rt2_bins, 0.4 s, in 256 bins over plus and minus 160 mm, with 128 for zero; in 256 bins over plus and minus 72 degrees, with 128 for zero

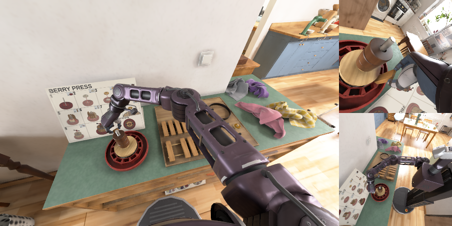R 481 183 927, 7 7 -100, -53 85 2, 13, tips 12 20 105, 13 55 106, 6 37 55, -8 35 50, -18 34 45. Base. Camera 130 -16 1380, 67 -13 -74, -19 -98 0

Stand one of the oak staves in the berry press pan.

0 128 128 128 128 128 128 182 128 120 129 128 138 129 128 128 129 128 128 129 128 128 128 128 128 128
